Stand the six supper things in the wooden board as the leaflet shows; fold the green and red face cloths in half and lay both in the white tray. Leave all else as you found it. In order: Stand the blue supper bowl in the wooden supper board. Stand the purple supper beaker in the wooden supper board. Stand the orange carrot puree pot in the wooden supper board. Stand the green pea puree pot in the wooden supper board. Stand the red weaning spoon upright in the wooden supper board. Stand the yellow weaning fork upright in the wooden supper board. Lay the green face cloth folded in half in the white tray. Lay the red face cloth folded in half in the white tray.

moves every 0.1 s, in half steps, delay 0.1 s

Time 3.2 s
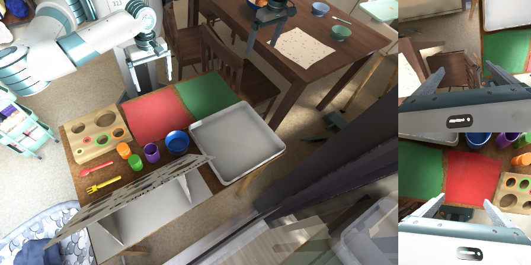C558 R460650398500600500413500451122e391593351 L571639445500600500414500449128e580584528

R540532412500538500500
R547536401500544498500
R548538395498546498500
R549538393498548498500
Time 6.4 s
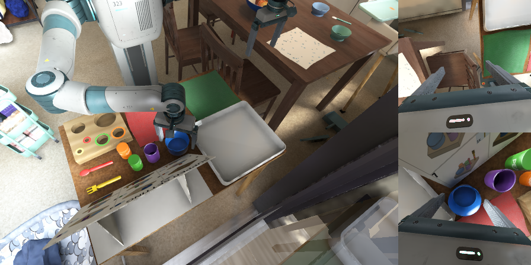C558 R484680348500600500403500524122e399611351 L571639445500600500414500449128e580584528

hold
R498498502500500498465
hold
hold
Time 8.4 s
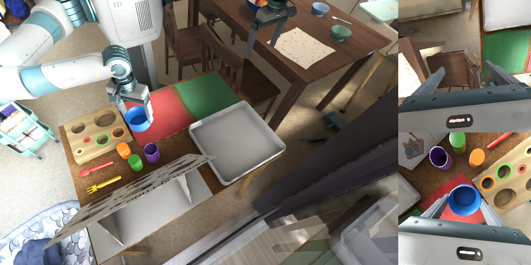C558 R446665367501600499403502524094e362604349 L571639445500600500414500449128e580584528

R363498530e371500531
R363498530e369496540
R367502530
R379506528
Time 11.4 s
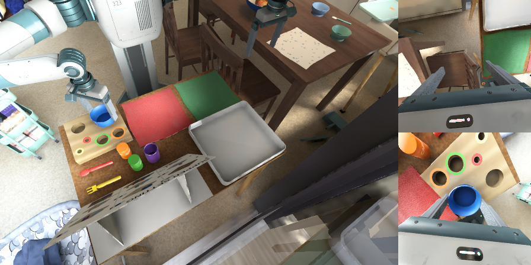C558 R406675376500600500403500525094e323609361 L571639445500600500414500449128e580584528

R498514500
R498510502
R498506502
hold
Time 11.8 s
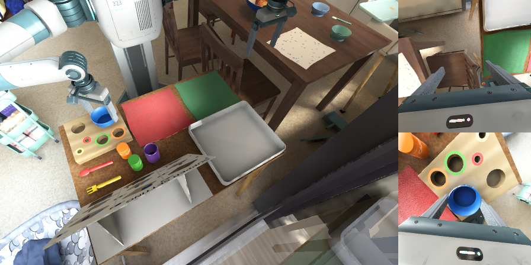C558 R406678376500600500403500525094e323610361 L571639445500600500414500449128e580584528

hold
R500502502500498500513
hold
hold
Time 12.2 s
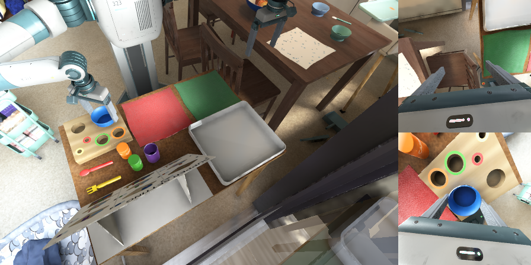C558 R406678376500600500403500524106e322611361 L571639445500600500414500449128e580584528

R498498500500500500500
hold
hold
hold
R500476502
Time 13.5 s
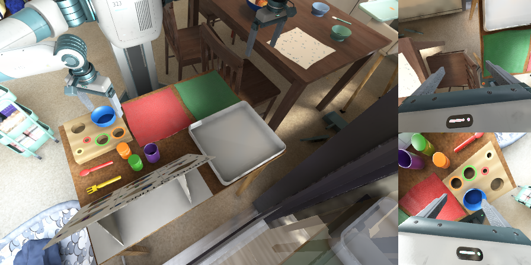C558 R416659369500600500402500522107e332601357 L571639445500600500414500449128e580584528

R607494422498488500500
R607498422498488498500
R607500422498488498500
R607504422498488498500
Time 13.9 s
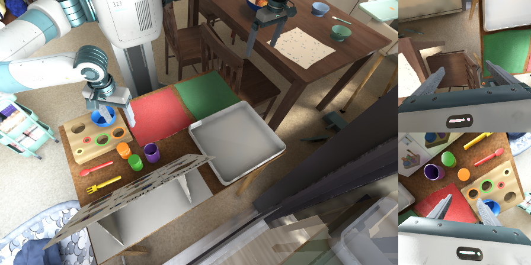C558 R436657354499600500401499515078e350601351 L571639445500600500414500449128e580584528

R607510422498490498500e609502486
R601522425498490498500e606504491
R592534430
R567544449498494498500
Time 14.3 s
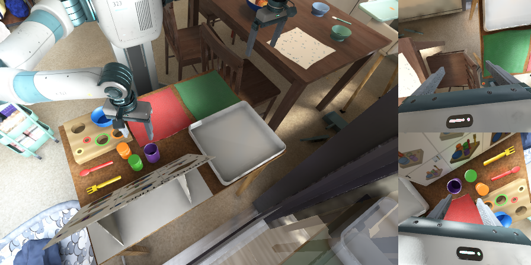C558 R451659343499600501400499509078e367601349 L571639445500600500414500449128e580584528

R543546467
R519534483
hold
hold
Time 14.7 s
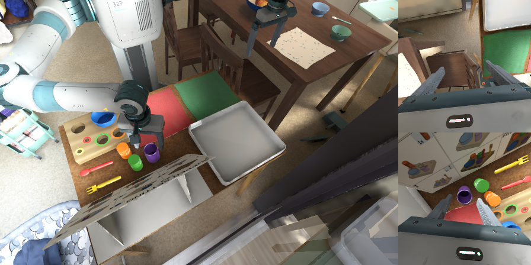C558 R461666336499600501400499507078e377604348 L571639445500600500414500449128e580584529

hold
hold
hold
R498514500
R498526502
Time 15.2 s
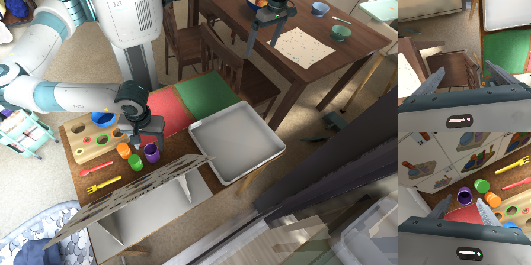C558 R461666336500600500400500507078e377605348 L571639445500600500414500449128e580584529

R496538503
R496540503
R496538501
R498534500
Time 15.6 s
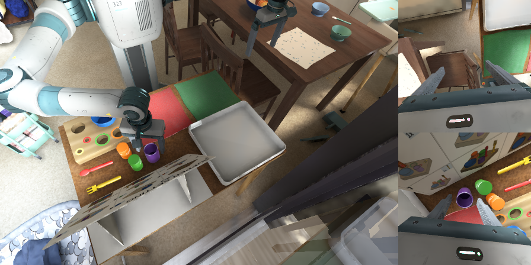C558 R461673336500600500400500507078e376608348 L571639445500600500414500449128e580584529

R498522500
hold
R498502500
hold
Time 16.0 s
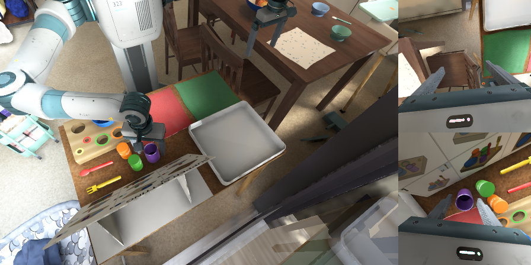C558 R461676336500600500400500507078e376610348 L571639445500600500414500449128e580584528

hold
hold
R498498500500500500465
hold
hold
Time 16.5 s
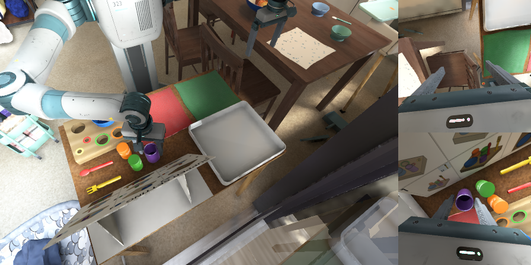C558 R461676336500600500400500507050e376610348 L571639445500600500414500449128e580584529

hold
R498486502
R498462502500500498492
R492434503
R483412505e492450501
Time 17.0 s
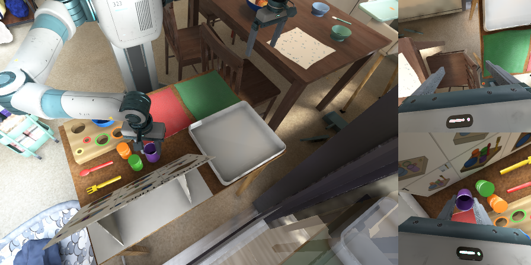C558 R461675336500600500400500507049e376609348 L571639445500600500414500449128e580584529

R463402512e474446502 Le501500496
R440400520
R416408530
R394430535
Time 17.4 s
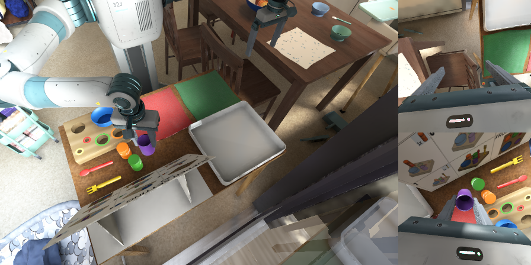C558 R456660337501600499400501507049e372601348 L571639445500600500414500449128e580584528

R381454540
R375476543
R371488543
R370496546
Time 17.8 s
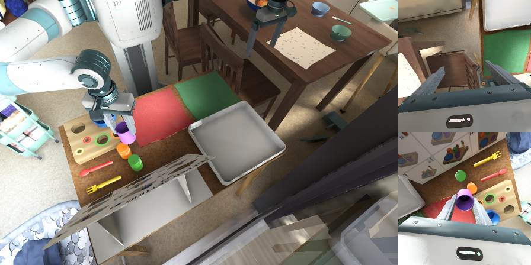C558 R439650343501600499400501507049e354598350 L571639445500600500414500449128e580584529

R368498546
R368500546e380502546
R368502546e381508552
R370504546e384512557
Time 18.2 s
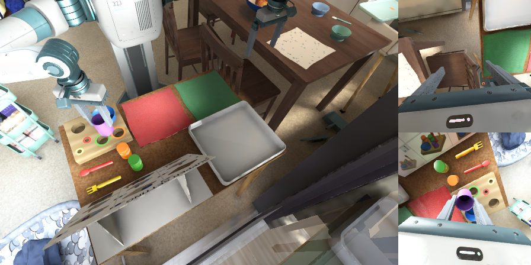C558 R417650350501600499400501507049e333599357 L571639445500600500414500449128e580584528

R372512545e385514565
R375528543
R385548541
R402564534
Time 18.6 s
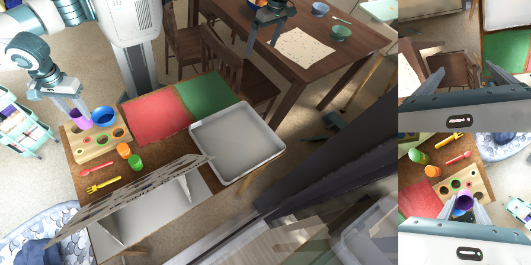C558 R399651357501600499400501507049e313601367 L571639445500600500414500449128e580584528

R426570528
R452566518
R475548510500500502500
R490526504
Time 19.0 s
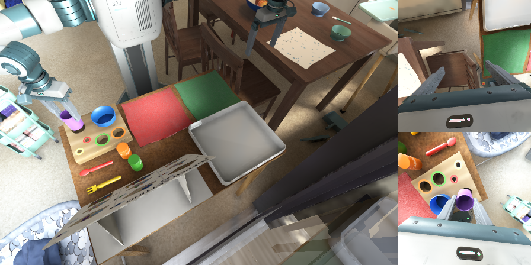C558 R383663362501600500400501507049e299606378 L571638445500600500414500449128e580584528

hold
hold
hold
R498500502
R501504504
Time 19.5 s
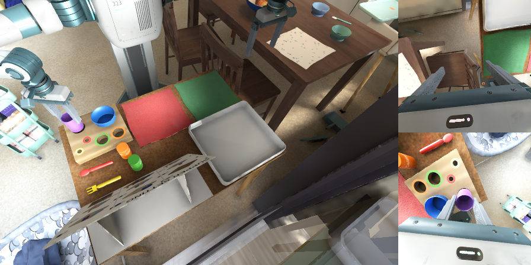C558 R382666362500600500400500507049e298607379 L571639445500600500414500449128e580584528

R501508504
R501510504
R500510502
R500512502
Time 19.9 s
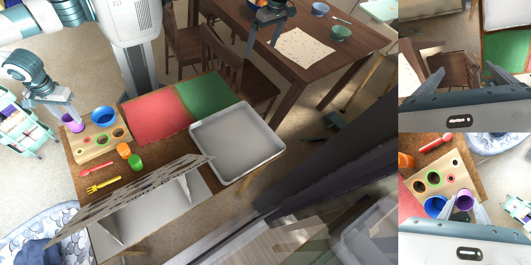C558 R382668363500600500400500507049e299607379 L571639445500600500414500449128e580584528

R500512500
R500512502
R498512502
R498512502
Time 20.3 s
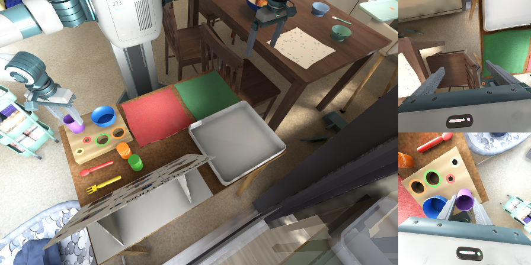C558 R382670363500600500400500507049e299608379 L571639445500600500414500449128e580584528

R498512500
R498512500
R500512500
R500512502
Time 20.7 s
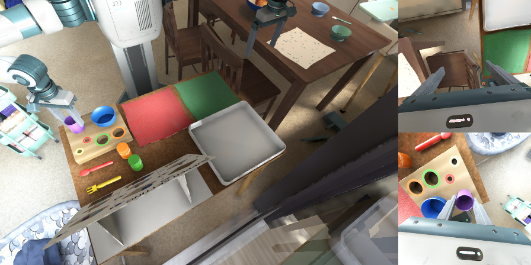C558 R382672363500600500400500507049e298608379 L571639445500600500414500449128e580584528

R500510502
R498508502
hold
hold
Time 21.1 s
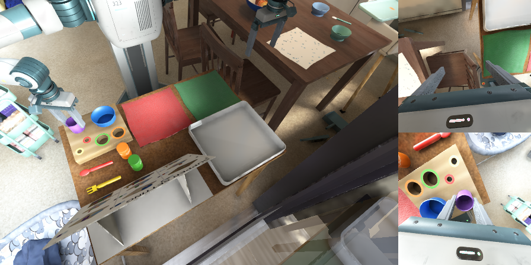C558 R382674363500600500400500507049e298609379 L571639445500600500414500449128e580584528

hold
hold
R498500502498500500513
hold
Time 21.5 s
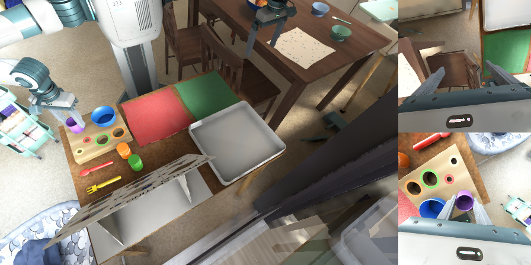C558 R382674363500600500400500507050e298609379 L571639445500600500414500449128e580584528

hold
hold
hold
R500498500
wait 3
R500472502
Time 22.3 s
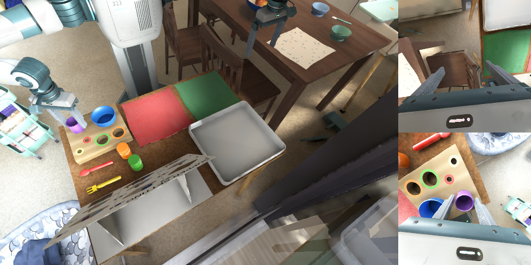C558 R382675363500600499400500507062e298609379 L571639445500600500414500449128e580584528

R500446502
R502416502
R508402499500498500500
R534412486502490500500
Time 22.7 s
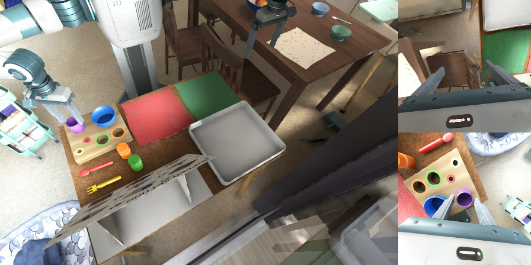C558 R382666363500600499400500507062e299607379 L571639445500600500414500449128e580584528

R564434471502482500500e570470442
R592468457502472500500e595480426
R611498447500468502500e608490419
R621518444500464500500e621500422
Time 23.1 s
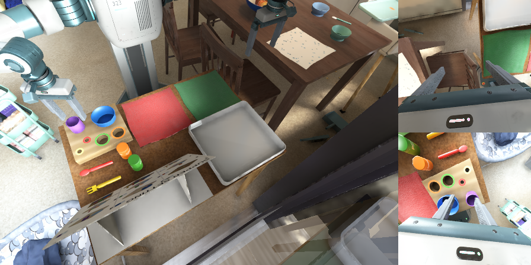C558 R393656357500600500400500496062e307603371 L571639445500600500414500449128e580584528

R624526443500464500506e620502430
R624528443500464498500 Le500502498
R623528444498464498500
R623526444498464498500
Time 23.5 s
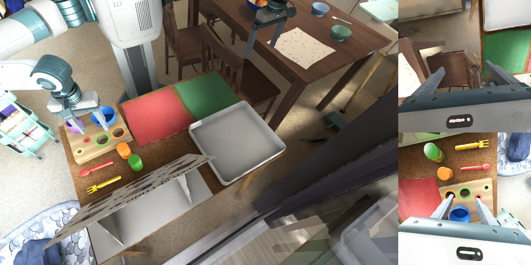C558 R413660348500600501403500476068e327603359 L571639445500600500414500449128e580585528

R615530447498466498500
R591532459498474498500
R562534472498482498500
R532526485
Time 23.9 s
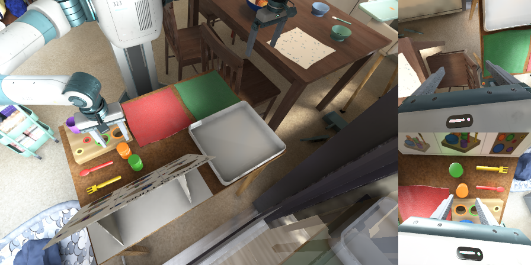C558 R431665340499600501409500459068e346604352 L571639445500600500414500449128e580584528

hold
hold
hold
hold
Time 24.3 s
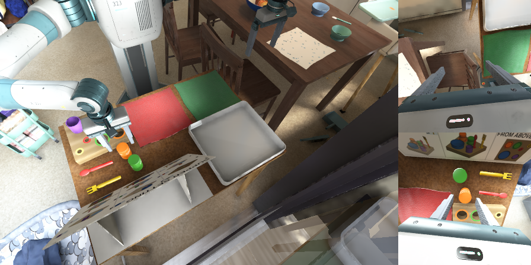C558 R434668338500600500410500456068e350606351 L571639445500600500414500449128e580584528

R496512501
R496526499
R496536499
R498538498
R498536500
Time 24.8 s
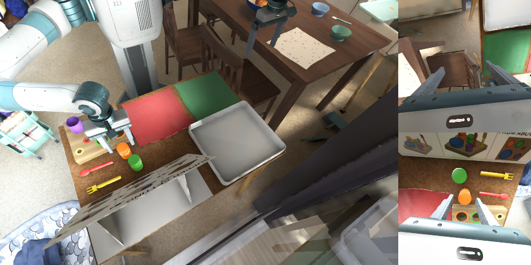C558 R434670338500600500410500456068e349608351 L571639445500600500414500449128e580584528

R498532502
R498520502
hold
hold
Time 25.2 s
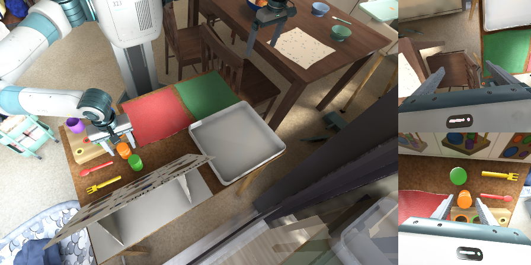C558 R434677338500600500410500456068e349611351 L571639445500600500414500449128e580584528

hold
hold
R498498500500500500465
hold
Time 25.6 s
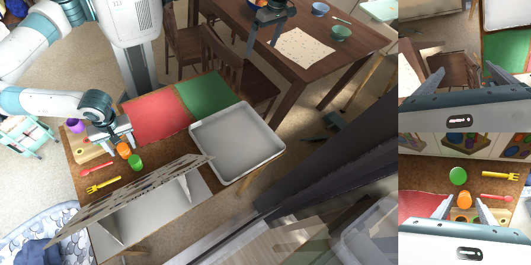C558 R434677338500600500410500456067e349611351 L571639445500600500414500449128e580584528

hold
hold
R498488502
R498470502500500500492
R495446509
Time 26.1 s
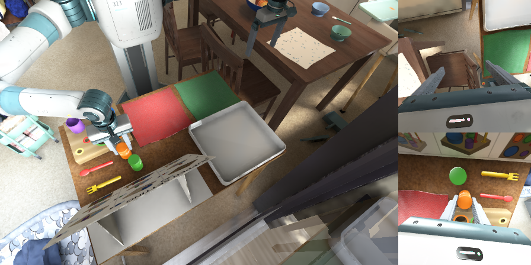C558 R433677338500600500410500456041e349611351 L571639445500600500414500449128e580584528

R487426522
R477426546
R463442573
R456468588500498500500
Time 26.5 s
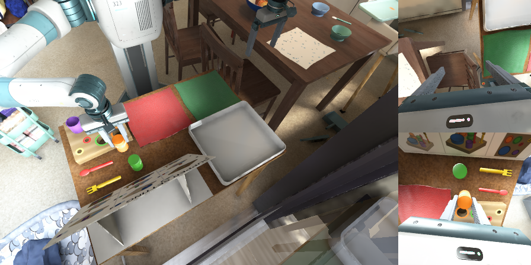C558 R431666342500600500410500456041e348607351 L571639445500600500414500449128e580584528

R452490593
R460508577
R473522555e479504507
R485526531e490506504
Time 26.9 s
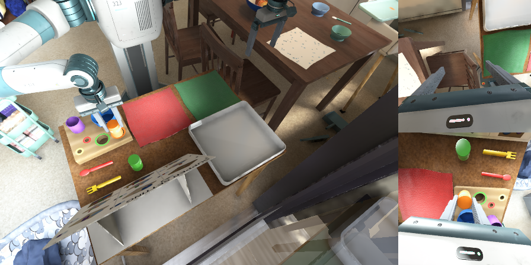C558 R425664356500600499410500455041e340606353 L571639445500600500414500449128e580584528

hold
hold
hold
hold
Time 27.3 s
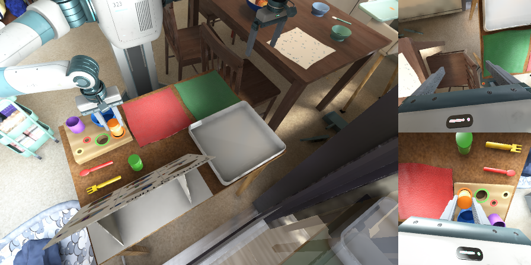C558 R423667358500600500410500456041e339606354 L571639445500600500414500449128e580584528

R498500500
R498504500
R498508500
R498510502
R498512502
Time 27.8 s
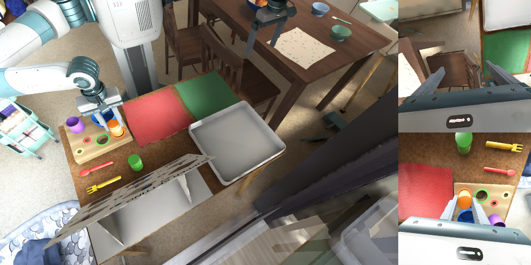C558 R423668358500600500410500456041e339607354 L571639445500600500414500449128e580584528

R498512502
R498512500
R498512500
R498512500
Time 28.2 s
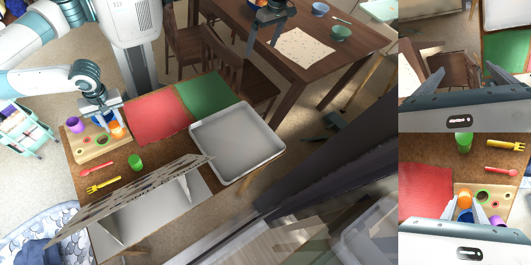C558 R423671358500600500410500456041e339608354 L571639445500600500414500449128e580584528

R498512502
R498512502
R498512502
R498512500
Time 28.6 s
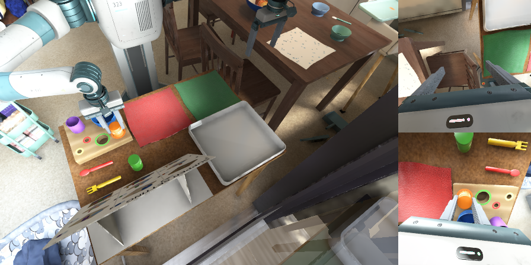C558 R423673358500600500410500456041e338609354 L571639445500600500414500449128e580584528

R498512500
R498510500
R498506502
hold
